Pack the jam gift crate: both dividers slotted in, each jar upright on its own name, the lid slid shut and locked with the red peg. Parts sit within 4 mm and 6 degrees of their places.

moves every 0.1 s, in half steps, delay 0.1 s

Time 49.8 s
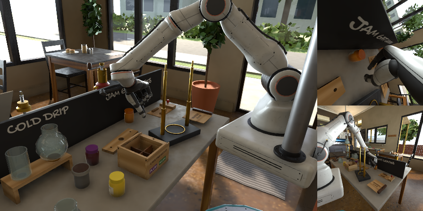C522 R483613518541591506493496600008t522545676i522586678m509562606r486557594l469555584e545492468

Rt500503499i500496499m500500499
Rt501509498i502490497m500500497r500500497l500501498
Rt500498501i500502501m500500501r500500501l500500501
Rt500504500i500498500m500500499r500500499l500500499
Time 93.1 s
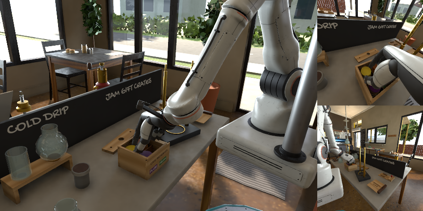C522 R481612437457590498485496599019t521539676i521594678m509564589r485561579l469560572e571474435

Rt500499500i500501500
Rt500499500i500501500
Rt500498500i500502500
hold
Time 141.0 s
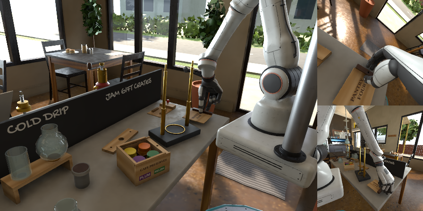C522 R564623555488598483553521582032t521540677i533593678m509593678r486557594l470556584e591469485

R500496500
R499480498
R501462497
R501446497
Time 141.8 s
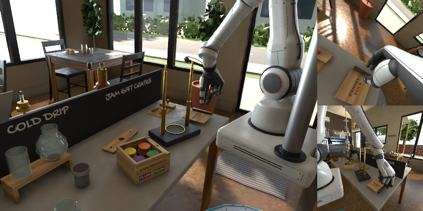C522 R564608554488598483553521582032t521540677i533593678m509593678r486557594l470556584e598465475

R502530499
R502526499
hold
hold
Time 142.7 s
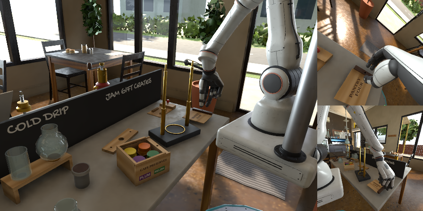C522 R564615554488598483553521582032t521540677i533593678m509593678r486557594l470556584e595467479

R502534499t500509498i500497499m500495498r500500497l500500498
R502518499t500501500i500498500m500499500r499500500l500499500
Rt500506499i500496499m500497499r500500498l500500499
Rt501510497i499494498m500495498r500500496l501501497
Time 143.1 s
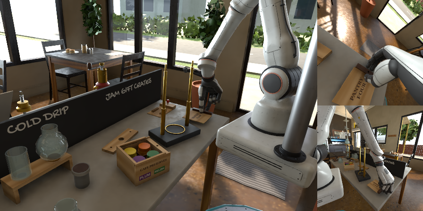C522 R564623555489598482552521583024t521545676i533591678m509589677r486557593l470555584e591469485

Rt501511497i499494499m500494498l501501496
Rt501510497i499495499m500494498r500500496l501501496
Rt501510497i499494499r500501496l501501497
Rt501511497m500494498r500501496l501501497
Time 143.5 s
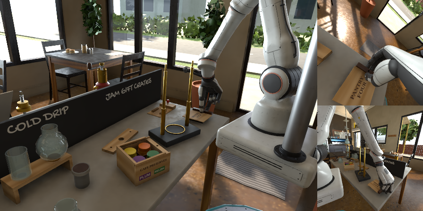C522 R564622555489598482552521583015t522550675i533587677m509586676r486557588l470557579e591469485

Ri500494499r500501496l500501497
Rt501512497m499494498r500501496l500501497
Ri499493498m499493498r500501496l500501497
R501496497m499492498l500501497
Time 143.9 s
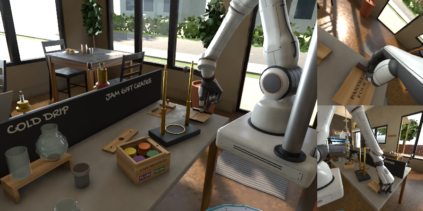C522 R564622555489598482552521583014t522551675i533586677m509586677r486558583l470558575e591469485

R501478497t500513496i499492497r499502498
R500456500
R500440500500502500500
R498434496t501514496i499493499r500502499
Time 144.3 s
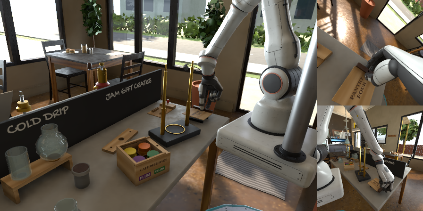C522 R564618554489598483552521583013t522550675i533585677m508585677r486560580l469559573e594467481

R495428496500502500500
R495424496
R495420496498502501500t501515495i499492497m500491496
R494416494498504501500
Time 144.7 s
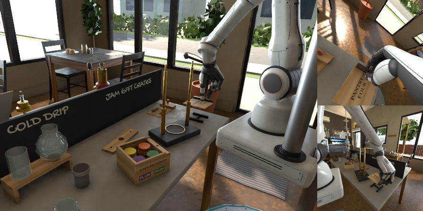C522 R563600554489598483554520582013t522550675i533585678m508585677r486561580l469559573e602463468

R493412495
R493410495499502498500
R493406495499504498500
R492404493
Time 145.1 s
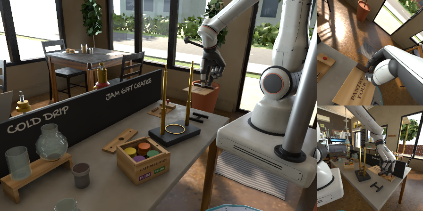C522 R562581552489598484556519580013t522550675i533585677m509585677r486561580l469559573e609462458

R492398493497504499500
R492394493497504499500
R490394490500504500500
R490396485500504500500
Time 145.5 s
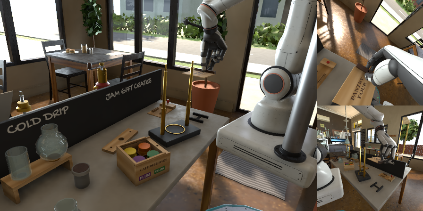C522 R560558550488598485559519579013t522550675i533585677m509585677r486561580l469559573e614463451

R488398477497504499500
R486398469497506499500
R483404457497506499500
R482412446499506498500
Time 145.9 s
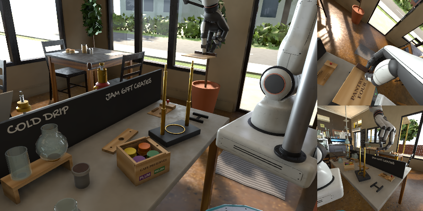C522 R557539546488598485562519576013t522550675i533585677m509585677r486561580l469559573e617463449

R480426434499506498500
R478438421498506501500
R477454410498506501500
R477470403497504499500
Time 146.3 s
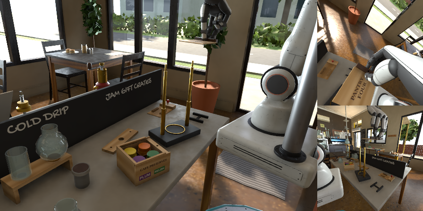C522 R553522531487598487565518573013t522550675i533585677m509585677r486561580l469559573e622464446

R475486400497504499500
R478498405496504500500
R486502441
R496502480
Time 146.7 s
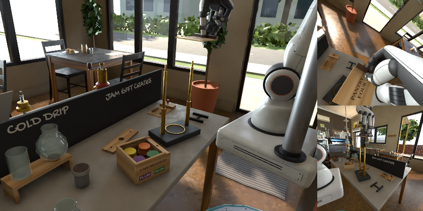C522 R548518508487598488568518571013t522550675i533585677m509585677r486561580l469559573e631465447

hold
hold
hold
hold
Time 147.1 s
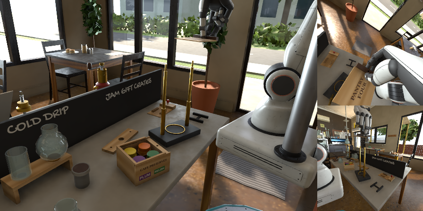C522 R548518507487598487568519571013t522550675i533585677m509585677r486561580l469559573e630465447

R501500502
R499500503
hold
R501498502
hold
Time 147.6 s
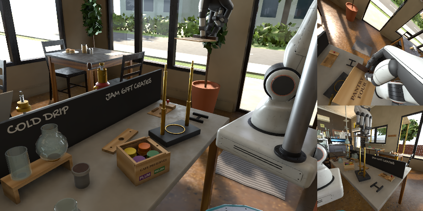C522 R547518507487598486568519571013t522550675i533585677m509585677r486561580l469559573e630465447

hold
R492508456500504500500
R483518414
R477526399502504499500
R478532400500506500500
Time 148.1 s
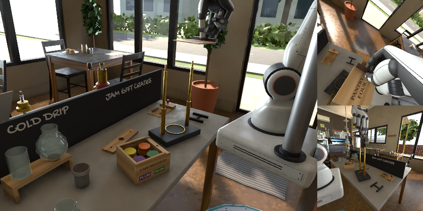C522 R545521495487598488570518569013t522550675i533585677m509585677r486561580l469559573e633465451

R477542408497506499500
R477552412496504500500
R478566421496504500500
R481576431496506502500
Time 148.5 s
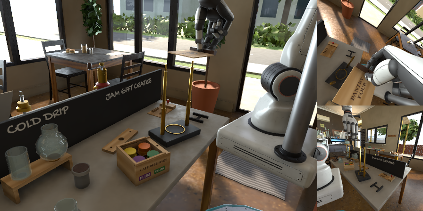C522 R540531475487599489573517566013t522550675i533585677m509585677r486561580l469559573e630464457

R481586444496506502500
R483592459496504502500
R486598474498504501500
R488602486498504501500
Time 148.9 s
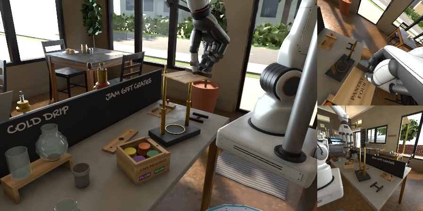C522 R536548464487599490575517564013t522550675i533585677m509585677r486561580l469559573e624463458

R489602492
R491600496496502502500t502514496
R491600496496504502500
R492596498
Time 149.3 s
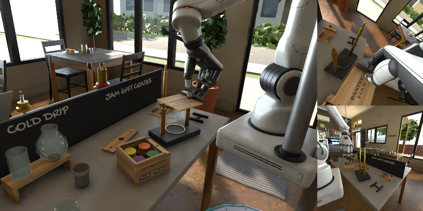C522 R533574462487599490577516561013t522550676i533585677m509585677r486561580l469559573e610462456

R494596497498502501500
R494588497498502501500
R497574499499502503500
R503556501
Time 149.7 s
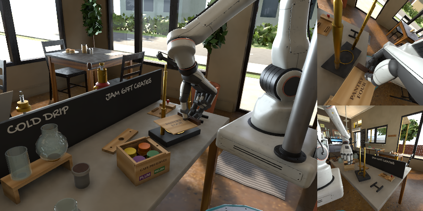C522 R531592461487599490579516560013t522550676i533585677m509584677r486561580l469559573e599463455

R503528501
hold
hold
hold
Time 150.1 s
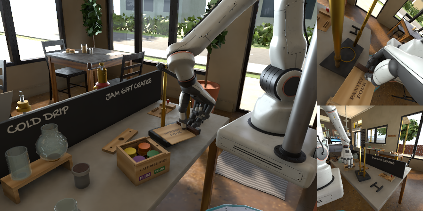C522 R531600461486599490579517559013t522550676i533585677m509584677r486561580l469559573e594464454

hold
R487506493507498501500
R475514487514496501500
R478520485513496500500
R489520488509498500500
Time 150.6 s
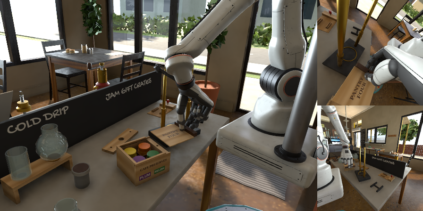C522 R528601459486599495578514561013t522550676i533585677m509584677r486561580l469559573e589465452

R502512492
R505504493497500499500
R504502498493500495500
R496504502491500491500
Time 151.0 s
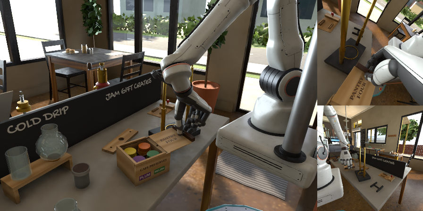C522 R527605457487599499577511562013t523550676i533585677m509584677r486561580l469559573e585466450

R488504499
R482502496498500496500t500515495
R481500490
R483500489498500501500
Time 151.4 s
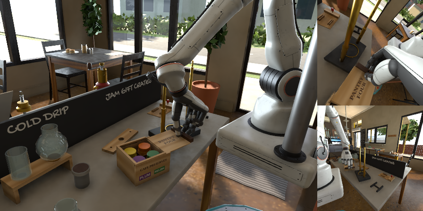C522 R524605456492600494578510562013t523550676i533585677m509584677r486561580l469559573e580468450

R489500492
hold
hold
hold
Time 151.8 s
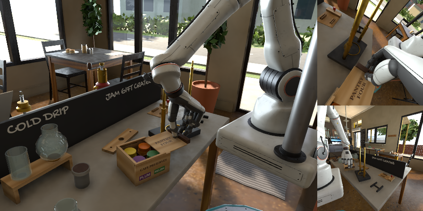C522 R522606455492599494578510562013t522550676i533585677m509584677r486561580l469559573e578468450

hold
R486500491497500504500
R471502479497500506500
R462502473497500506500
R461500469
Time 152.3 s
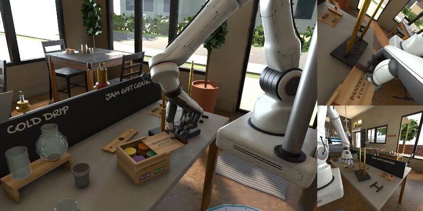C522 R517606451489599492578513561013t522550676i533585677m509584677r486561580l469559573e576469449

R461498469497500504500
R459500470
R460500472
R461498471
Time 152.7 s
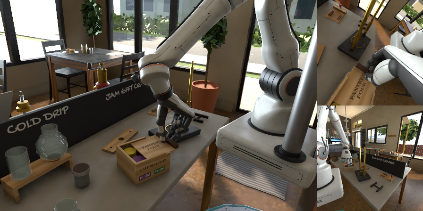C522 R508606444487599492578515561013t522550676i533585677m509584677r486561580l469559573e569473445

R472498479
R483498489
R489498492497500504500
R492498493
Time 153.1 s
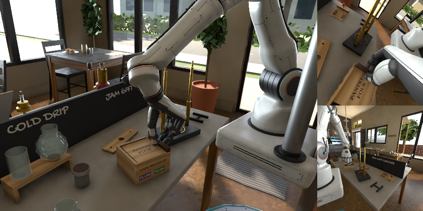C522 R502606440488599492578515561013t522550676i533585677m509584677r486561580l469559573e566475444

R496498497
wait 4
Rt500507498i499496499m500496499
Rt500501500i500499500m500499500
Rt500499500i500501500m500501500
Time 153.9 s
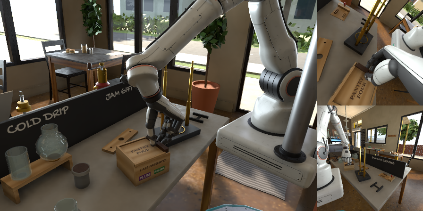C522 R501606439486599491577516561015t522549676i533586678m509585677r486561580l469559573e566475444

Rt500499500i500502500m500502500
Rt500498500i500502500
hold
hold
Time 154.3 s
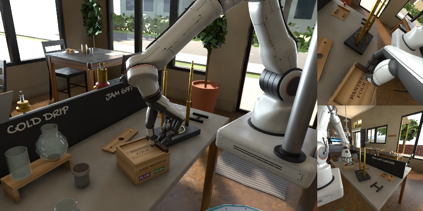C522 R501606439486599491577517561019t522547676i534587678m509587678r486561580l469559573e566475444

Ri500499500
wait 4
R503498501
hold
Rr501500500l499500500
hold
hold
R503474501r499500500l501500500
R500450504500498500500
R486444524500494500500t500498500i500501500m500502500r499499502l501500502
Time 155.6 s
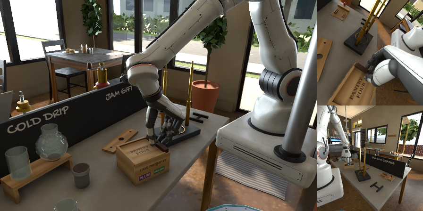C522 R501602439486599490577517561019t522547676i534587678m509587678r486561580l468559573e569473445

R469454544501490497500t500497500i500502500m500503500r500497509l501497508
R456466562500488496500r500498506l501498505
R449478573500484496500t500498500i500502500r500496506l502496505
R444484581501482497500r500498505l501498504
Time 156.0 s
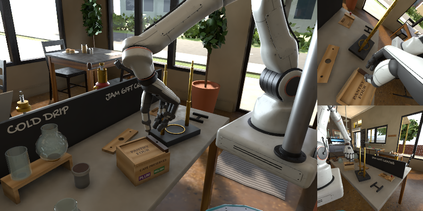C522 R495594447489599489573516566023t522544676i534589678m509590678r486559587l469557579e569473447

R443488583503482496500t500498500m500501500
R443488588503480496500i500501500r500500503
R447492590502480499500r500500503l500501502
R457492596502480499500r500501502
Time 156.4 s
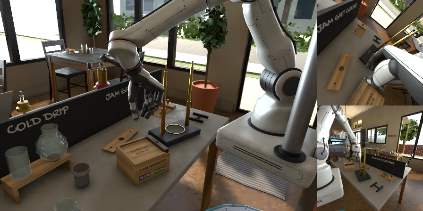C522 R481591468495599487562513577027t522542676i534590678m509591678r486556592l470555583e560478454

R471494602502480499500
R487496607502482499500
R502496608504482498500
R516498605504482498500
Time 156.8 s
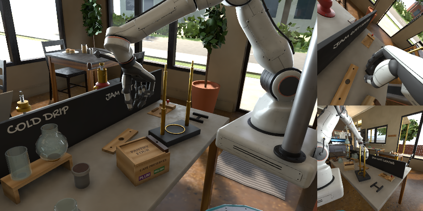C522 R475590490499599487550512586027t522542676i534591678m509591678r486557594l470555584e558479461

R529500600502484499500i500501500m500501500
R542502598502486499500
R549502594504488498500
R557504592504488498500
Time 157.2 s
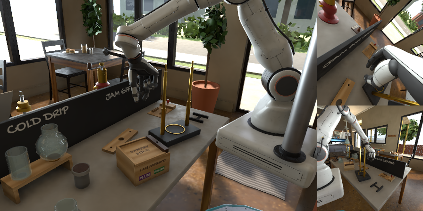C522 R481590510502599487541511591028t522542676i534591678m509591678r486557594l470555584e562477467

R559504588504488500500
R562506589504488498500
R562506589504488498500
R561506588504488498500
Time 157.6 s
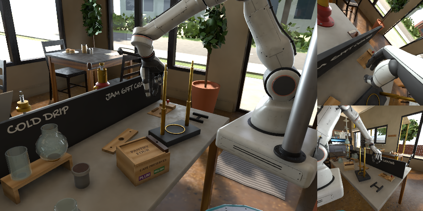C522 R494592533505599488531510594028t522542676i534592678m509592678r486557594l470555584e570474474

R560508590504486498500t500499500
R556512590504484498500
R554514591505480497500
R547518591504476495500
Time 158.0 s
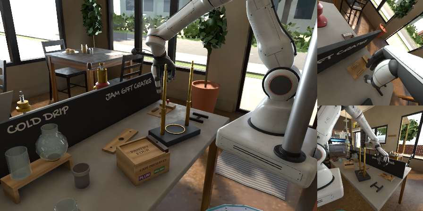C522 R506594553508599490520509598029t522541676i534592678m509592678r486557594l470555584e575473480

R542522591504472495500
R535534586507470496500
R528544573507472496500
R517552543504482498500
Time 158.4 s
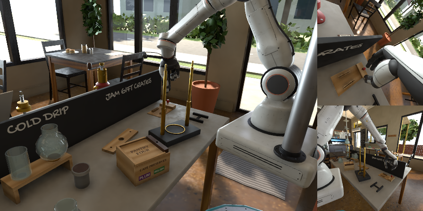C522 R514599570513599493502506600029t522541676i534592678m509592678r486557594l470555584e575475486

R506548515
R502528499
R501508497
R502498499503500501500
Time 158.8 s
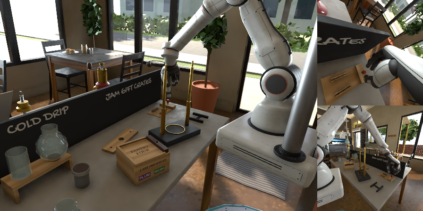C522 R516609576515599495494506600029t522541676i534592678m509592678r486557594l470555584e573478491

hold
hold
hold
hold
hold
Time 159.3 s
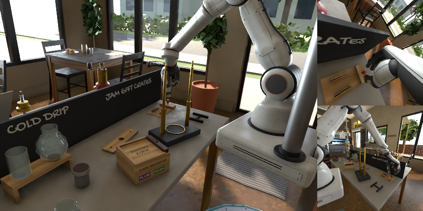C522 R516609576514599496494504600029t522541676i534592678m509592678r486557594l470555584e573478491

R501498497
hold
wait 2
R506520499
R509540500t500501500i500498500m500498500
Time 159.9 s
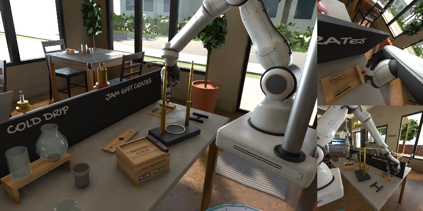C522 R516609576514599497494504600029t522541676i534592678m509592678r486557594l470555584e572479492

R506546499i500499500m500499500
R504534498t500506499i500497499m500497499r500500498l501500499
R504518498t500502500i500499500m500499500r499500500l501500501
R502504499t500503500i500498500m500498500r500500499l501500500
